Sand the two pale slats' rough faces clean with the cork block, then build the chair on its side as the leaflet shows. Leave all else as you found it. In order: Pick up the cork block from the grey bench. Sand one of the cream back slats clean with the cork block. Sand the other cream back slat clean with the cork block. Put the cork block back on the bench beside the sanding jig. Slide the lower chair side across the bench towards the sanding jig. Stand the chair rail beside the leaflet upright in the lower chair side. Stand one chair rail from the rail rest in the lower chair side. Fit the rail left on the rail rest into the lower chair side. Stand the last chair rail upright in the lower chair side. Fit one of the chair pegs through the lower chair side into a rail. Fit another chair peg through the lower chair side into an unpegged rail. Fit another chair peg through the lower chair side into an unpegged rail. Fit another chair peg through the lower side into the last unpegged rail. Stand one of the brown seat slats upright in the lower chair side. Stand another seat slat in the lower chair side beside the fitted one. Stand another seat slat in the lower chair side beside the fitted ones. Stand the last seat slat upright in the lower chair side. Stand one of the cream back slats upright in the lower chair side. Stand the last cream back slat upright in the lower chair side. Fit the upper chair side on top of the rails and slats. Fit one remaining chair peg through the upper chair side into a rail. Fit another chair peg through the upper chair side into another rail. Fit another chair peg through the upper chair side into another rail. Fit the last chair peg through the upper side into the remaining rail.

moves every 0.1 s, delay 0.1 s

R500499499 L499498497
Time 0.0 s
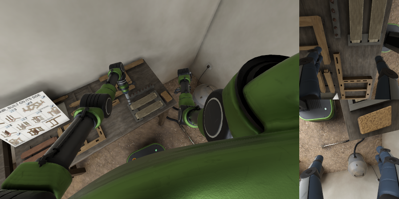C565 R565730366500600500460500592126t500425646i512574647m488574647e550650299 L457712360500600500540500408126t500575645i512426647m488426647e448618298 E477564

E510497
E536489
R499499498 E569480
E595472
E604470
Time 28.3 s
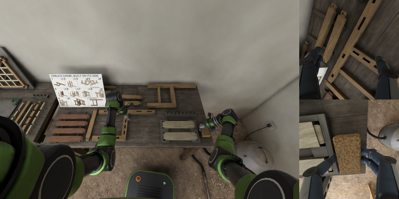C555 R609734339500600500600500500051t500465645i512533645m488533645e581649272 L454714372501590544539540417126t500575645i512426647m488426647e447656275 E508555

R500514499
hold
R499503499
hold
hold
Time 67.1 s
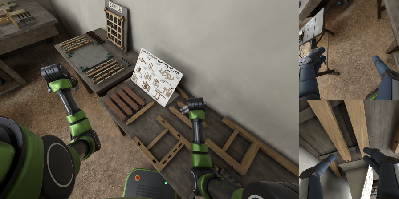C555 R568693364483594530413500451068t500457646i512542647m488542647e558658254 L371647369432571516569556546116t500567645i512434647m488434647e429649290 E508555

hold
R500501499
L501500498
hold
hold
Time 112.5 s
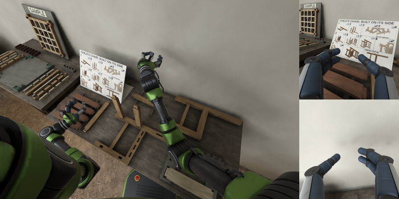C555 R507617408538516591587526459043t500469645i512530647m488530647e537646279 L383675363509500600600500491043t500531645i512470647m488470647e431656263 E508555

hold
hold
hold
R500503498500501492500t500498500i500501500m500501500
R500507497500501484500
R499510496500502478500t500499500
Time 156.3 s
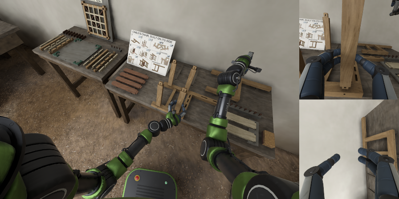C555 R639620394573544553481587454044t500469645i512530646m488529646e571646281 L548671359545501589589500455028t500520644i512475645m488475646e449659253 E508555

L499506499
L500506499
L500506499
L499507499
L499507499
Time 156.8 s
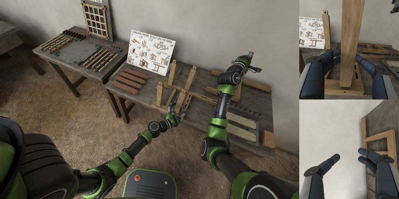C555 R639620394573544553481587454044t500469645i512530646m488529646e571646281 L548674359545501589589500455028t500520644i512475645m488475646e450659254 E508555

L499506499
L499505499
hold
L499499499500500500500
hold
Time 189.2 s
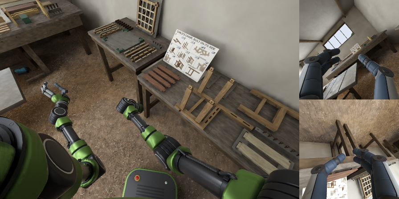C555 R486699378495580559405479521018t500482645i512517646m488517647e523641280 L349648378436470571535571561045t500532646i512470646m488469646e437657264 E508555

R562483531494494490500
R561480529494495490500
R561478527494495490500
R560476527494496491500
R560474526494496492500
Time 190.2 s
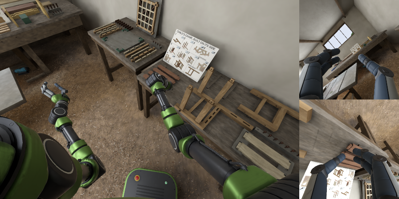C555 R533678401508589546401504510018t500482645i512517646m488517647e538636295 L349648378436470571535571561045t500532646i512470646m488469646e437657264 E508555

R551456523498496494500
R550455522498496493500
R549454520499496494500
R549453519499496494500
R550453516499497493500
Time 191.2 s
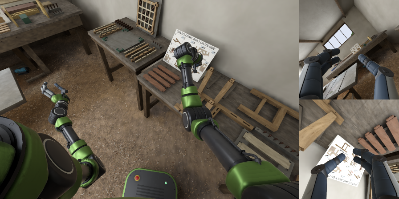C555 R578639416521588542403524497018t500482645i512517646m488517647e553623310 L348648377436470571535571561045t500532646i512470646m488469646e437657263 E508555

R560463498496498492500
R562468495494498492500
R564474491493498492500
R565481486491498492500
R566489481490499492500
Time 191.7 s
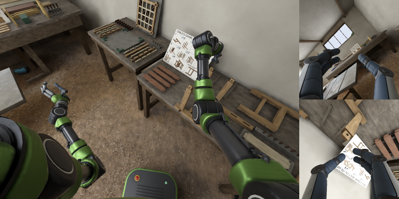C555 R602628414529589535406534492018t500482645i512517646m488517647e563618314 L348648377436470571535571561045t500532646i512470646m488469646e436657263 E508555

R566496477489499493500
R565505474488500494500
R563511471487500495500
R560517468486500495500
R557520466485499496500
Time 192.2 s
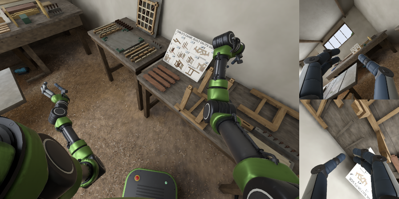C555 R631631402537591517410540484018t500482645i512517646m488517647e575618312 L348648377436470571535571561045t500532646i512470646m488469646e436657263 E508555

R554524464485499497500
R551527462485499497500
R548531460484499498500
R546533459484499498500
R543534459484499499500
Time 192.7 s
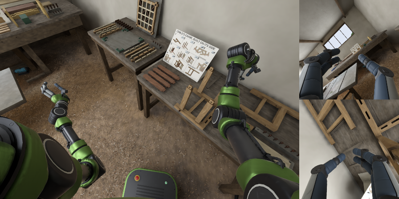C555 R653643386540591496411538473018t500482645i512517646m488517647e584622306 L348648377436470571535571561045t500532646i512470646m488469646e436657264 E508555

R541535457484499499500
R539537456484499500500
R537537454484499500500
R535538453483498501500
R533538452483497501500
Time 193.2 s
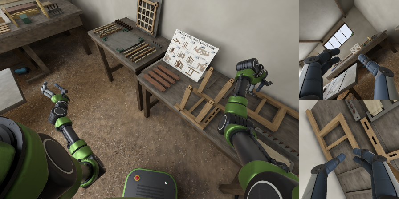C555 R667658369540588477412531464018t500482645i512517646m488517647e590626299 L348648377436470571535571561045t500532646i512470646m488469646e436657264 E508555

R531539452483497502500
R529540451484497502500
R527539450484497502500
R525540448483496502500
R523539447483496503500
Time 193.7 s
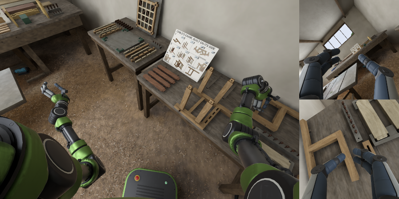C555 R680674348539581457413518454018t500482645i512517646m488517647e594631292 L348648378436470571535571561045t500532646i512470646m488469646e436657264 E508555

R521540447483495504500
R519539447483495504500
R516538448484495504500
R511527463489496503500
R505514480
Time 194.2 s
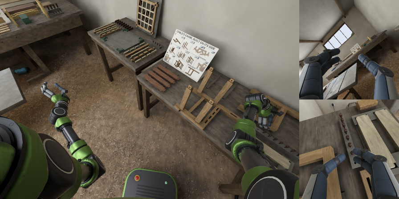C555 R688691327538572442416501446018t500482645i512517646m488517647e597635284 L348648378436470571535571561045t500532646i512470646m488469646e436657264 E508555

hold
hold
hold
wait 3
R499499500
hold
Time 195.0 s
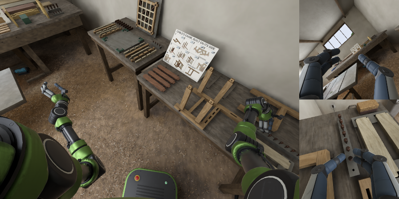C555 R688692325539571441416500445018t500482645i512517646m488517647e597636283 L348648378436470571535571561045t500532646i512470646m488469646e436657264 E508555

hold
R499499499
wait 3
R499503499
R499508499
R500512499
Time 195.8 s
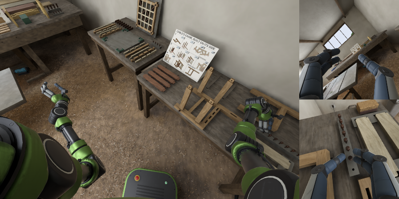C555 R688692325539571441416500445018t500482645i512517646m488517647e597636284 L348648378436470571535571561045t500532646i512470646m488469646e436657264 E508555

R500512499500500499500
R500510498
R499508498
R499505499
hold
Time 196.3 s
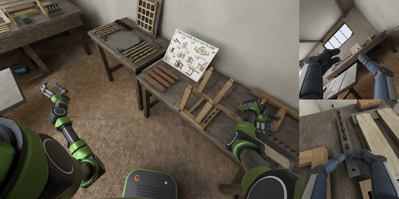C555 R688697325539571441416500445018t500482645i512517646m488517647e598635284 L348648378436470571535571561045t500532646i512470646m488469646e436657264 E508555

R500500499
hold
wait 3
Rt500503500i500497500m500496500
Rt500504500i500496500m500495500
Rt500504500i500496500m500495500
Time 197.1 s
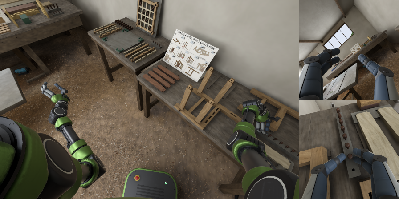C555 R688698325539571441416500445015t500483645i512516646m488516647e598635285 L348648378436470571535571561045t500532646i512470646m488469646e436657264 E508555

Rt500504500i500496500m500495500
Rt500504500i500496500m500495500
Rt500504500i500496500m500495500
Rt500499500i500496500m500500499
Rt500502499i500499500m500497499
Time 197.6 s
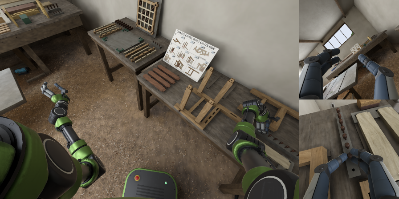C555 R688697325539571441416500445006t500487646i512511647m488511647e598635285 L348648378436470571535571561045t500532646i512470646m488469646e436657264 E508555

Rt500506497i500497498m500494497
Rt500508497i500497498
Ri500496498
hold
Rt500505498i500495498
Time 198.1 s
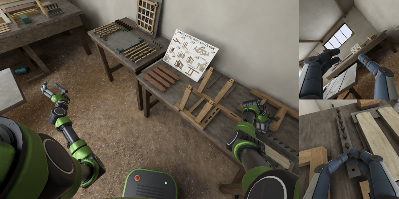C555 R688698325539571441416500445004t500489645i512511646m488509646e598635285 L348648378436470571535571561045t500532646i512470646m488469646e436657264 E508555

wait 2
Rt500503499i500497499m500498499
Rt500501500i500500501m500500501
Rt500498500i500502500m500502500
Rt500497500i500503500m500503500
Rt500496500i500504499m500504499
Rt500496500i500504500m500504500
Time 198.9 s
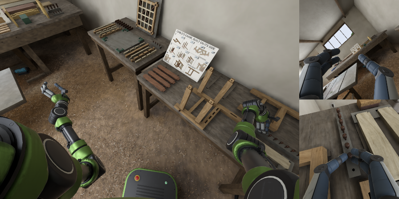C555 R688697325539571441416500445009t500487645i512513647m488512647e598635285 L348648378436470571535571561045t500532646i512470646m488469646e436657264 E508555

Rm500504500
Rt500498500m500503500
Rt500498500m500502500
hold
hold
hold
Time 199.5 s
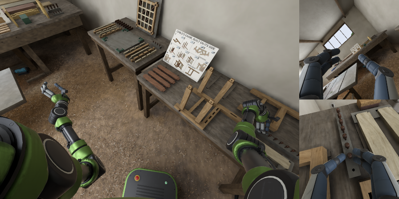C555 R688698325539571441416500445017t500482645i512517647m488516646e598635285 L348648378436470571535571561045t500532646i512470646m488469646e436657264 E508555

R501500498
hold
R502500498
hold
Rm500501500
hold
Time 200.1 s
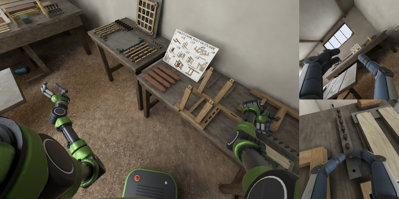C555 R689698325539571441416500445017t500482645i512517647m488517646e598634285 L348648378436470571535571561045t500532646i512470646m488469646e436657264 E508555

Rt500503500i500496500m500497500
Rt500504500i500495500m500496500
R499499499i500495500
Rt500504500i500495500m500495500
Rt500504500i500495500m500496500
Ri500495500m500496500
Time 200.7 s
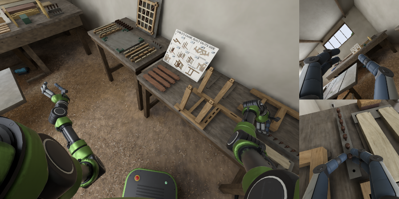C555 R689698325539571441416500445007t500487645i512510647m488512647e598634285 L348648378436470571535571561045t500532646i512470646m488469646e436657264 E508555

Rt500499500i500499500m500499500
Rt500503498i500497498m500497498
Rt500507497i500495497m500494498
Rt500510496i500494497m500493497
Rt500507497i500496498m500495498
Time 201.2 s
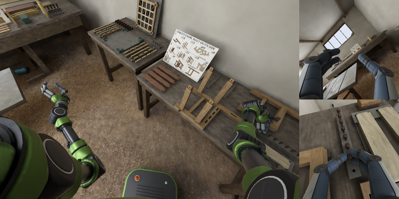C555 R689698325539571441416500445003t500489644i512508646m488511646e598634285 L348648378436470571535571561045t500532646i512470646m488469646e436657264 E508555

Rt500505498i500497499
hold
Rt500504499
hold
hold
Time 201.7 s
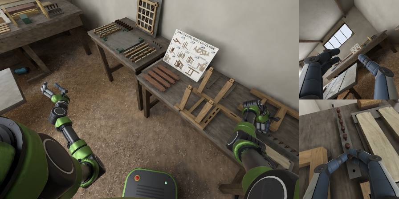C555 R689698325539571441416500445004t500489645i512508646m488511646e598634285 L348648378436470571535571561045t500532646i512470646m488469646e436657264 E508555

R500497499497500498500
R500495498494500497500
R500494498492500495500
R500493497492500495500
R501494496
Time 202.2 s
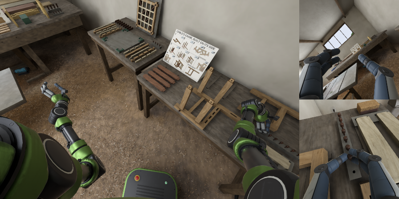C555 R689696325542564436417500445003t500489645i512508646m488511646e599632287 L348648378436470571535571561045t500532646i512470646m488469646e436657264 E508555

R501494495497500498500
R501493495
R501492496
R501488497
R500486498
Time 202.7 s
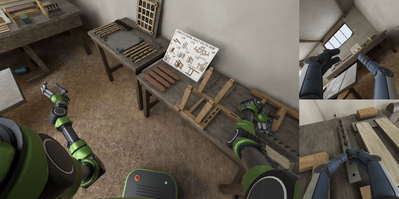C555 R689693323543562434417500445003t500489645i512508646m488511646e598633286 L348648378436470571535571561045t500532646i512470646m488469646e436657264 E508555

R499488498
R499492499
hold
hold
hold
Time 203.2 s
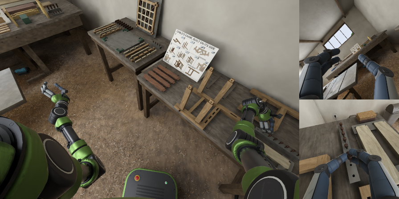C555 R689690323543561434417500445003t500489645i512508646m488511646e597635285 L348648378436470571535571561045t500532646i512470646m488469646e436657264 E508555

R494497506508500501500
R487493513516500501500
R479488519523500502500
R474483522524500501500
R469476524524499499500
R463471525524499498500t500506498
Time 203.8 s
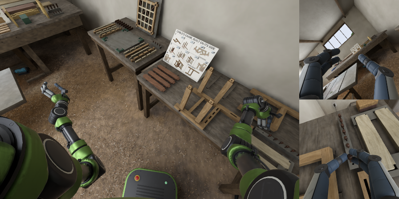C555 R683687330542577452416512446003t500489645i512508646m488511646e590642279 L348648378436470571535571561045t500532646i512470646m488469646e436657264 E508555

R457466525524500496500t500507497i500496498
R452463524523501495500t500508497i500495498m500494498
R449461522522502494500m500493498
R448460519521503493500
R447460517521504493500
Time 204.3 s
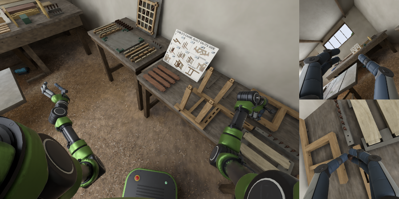C555 R664672342548586480418535455002t500490644i512508646m488511646e578650272 L348648378436470571535571561045t500532646i512470646m488469646e436657264 E508555

R446460514521506493500
R446461512522506494500
R446462510522506495500
R448463508523506496500
R450464507523506496500
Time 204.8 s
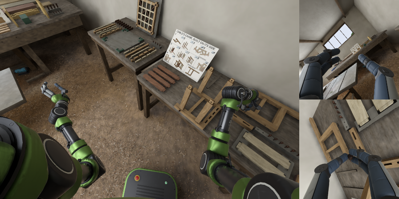C555 R639654349556583506420556478002t500490644i512508646m488511646e568653267 L348648378436470571535571561045t500532646i512470646m488469646e436657264 E508555

R452467505523506498500
R454468505523505499500
R455470504523505501500
R456471504524504502500
R458473504524503503500
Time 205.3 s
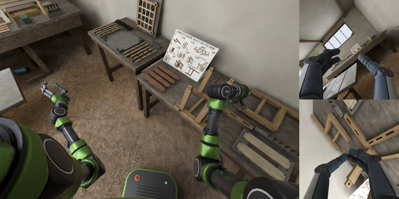C555 R621641351558577527420560502002t500490644i512508646m488511646e562655264 L348648378436470571535571561045t500532646i512470646m488469646e436657264 E508555

R459475504524502505500
R459477504523501507500
R459479506522499509500t500505498i500496499
R459481507521498511500t500504498i500497499m500494498
R459484509520496513500
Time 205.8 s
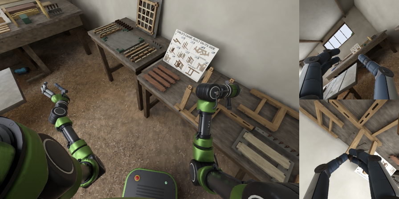C555 R602631354552568551415548522003t500490644i512508646m488511646e558655262 L348648378436470571535571561045t500532646i512470646m488469646e436657264 E508555

R459487511518494515500
R459490513516492517500m500495498
R458493514513490518500
R458495515510489519500
R457498515508487519500
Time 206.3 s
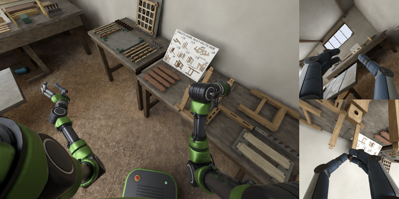C555 R584626360531563571405522522003t500489644i512508646m488511646e555655263 L348648378436470571535571561045t500532646i512470646m488469646e436657264 E508555

R457500514506486519500
R457502512503484519500t500506498i500496499m500494498
R457502510502483519500t500507497m500493497
R457503508500482518500i500495498m500492497
R457506505498482518500t500508497
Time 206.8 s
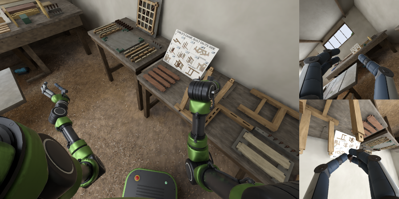C555 R564627366498562578400494502003t500489644i512508646m488511646e555654265 L348648378436470571535571561045t500532646i512470646m488469646e436657264 E508555

R456511499496483517500
R456518493494485517500
R462530485490491516500
R470541478487499514500
R484548474486508510500
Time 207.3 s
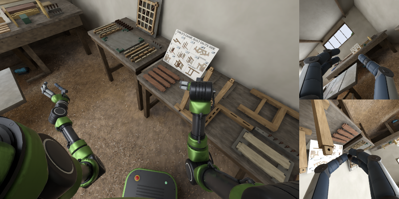C555 R544637364466565568407467485002t500490644i512507646m488511646e555655262 L348648378436470571535571561045t500532646i512470646m488469646e436657264 E508555

R497551474487515505500t500504498i500498499m500494498
R509550475489520502500t500505498i500497499
R516549476490522500500
R520547477492523499500
R523548477493523498500
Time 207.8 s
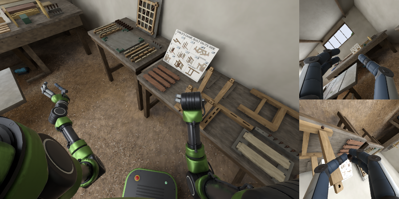C555 R546656354479573565408462513003t500489644i512508646m488511646e555658250 L348648378436470571535571561045t500532646i512470646m488469646e437657264 E508555

R526550477494524498500i500497499
R528552477495524499500
R529554476495523500500
R529556475496523501500
R529557474496522502500
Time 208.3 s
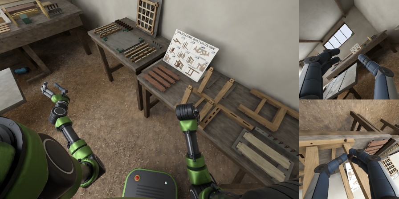C555 R558678345502579562418466546003t500489644i512508646m488511646e557659238 L348648378436470571535571561045t500532646i512470646m488469646e436657264 E508555

R527556473497521503500
R527551474497519504500
R526544477497516504500
R519529485498511503500
hold
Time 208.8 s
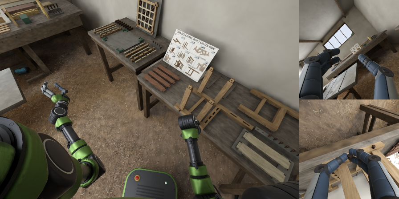C555 R569700335515582555436465569003t500489644i512508646m488511646e558659230 L348648378436470571535571561045t500532646i512470646m488469646e436657264 E508555

hold
hold
hold
R502499499
R504500498
R506501498
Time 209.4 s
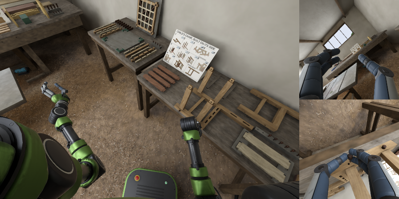C555 R571703334516582554438465571003t500489644i512508646m488511646e558659230 L348648378436470571535571561045t500532646i512470646m488469646e436657264 E508555

R506501497
R506501499501500499500
R506500500
R506500502
R506500503500500500500
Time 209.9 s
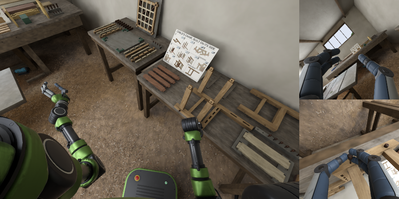C555 R573703334517582555438465570003t500489644i512508646m488511646e558659230 L348648378436470571535571561045t500532646i512470646m488469646e436657264 E508555

R505500504
R505500504
R505499504
R506499503
R506499503
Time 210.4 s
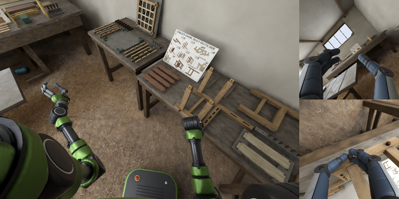C555 R576703336516582555438465570003t500489644i512508646m488511646e558659232 L348648378436470571535571561045t500532646i512470646m488469646e436657264 E508555

R505500503
R504500503
Rt500504499
hold
hold
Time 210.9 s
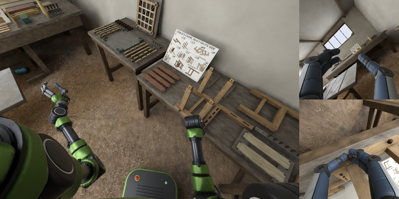C555 R577703337516582555438465570003t500489645i512508646m488510646e558659233 L348648378436470571535571561045t500532646i512470646m488469646e436657264 E508555

R501499499
hold
hold
R502499499
hold
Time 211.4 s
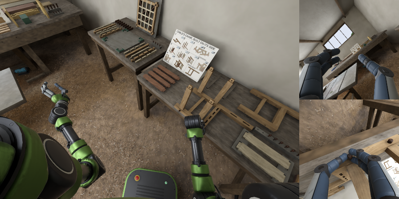C555 R577703337516582555438465570003t500489645i512507646m488510646e558659233 L348648378436470571535571561045t500532646i512470646m488469646e436657264 E508555

hold
Rt500507497m500493497
Rt500508497i500496499m500492497
Ri500495498m500491496
Rt500506498i500496499m500493498
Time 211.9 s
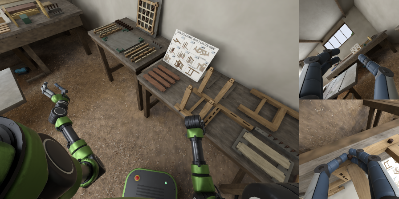C555 R577703337516582555438465570003t500489645i512507646m488510646e558659233 L348648378436470571535571561045t500532646i512470646m488469646e436657264 E508555

Rt500502499i500499499m500498499
Rt500499500i500501500m500501500
Rt500498500i500503500m500502500
Rt500497500i500504500m500503500
Rt500496500i500505500m500504500
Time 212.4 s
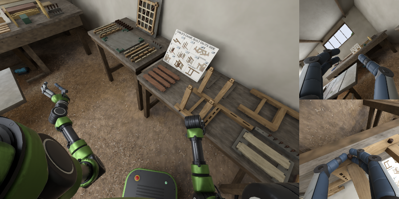C555 R577703337516582555438465570008t500486645i512510647m488512647e558659233 L348648378436470571535571561045t500532646i512470646m488469646e436657264 E508555

Rt500494500i500508500m500504500
R500500499t500496500i500506500
Rt500498500m500502500
Ri500501500
hold
hold
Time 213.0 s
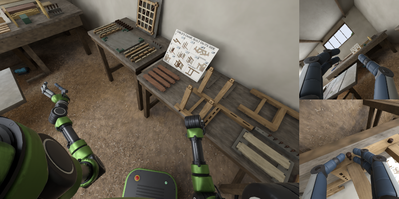C555 R577703337516582555438465570018t500482645i512517647m488517647e558659233 L348648378436470571535571561045t500532646i512470646m488469646e436657264 E508555

R500500498
R497500496
R494499493
R492499492500499500500
R491499493
R490499497501496499500
R490498502502494498500
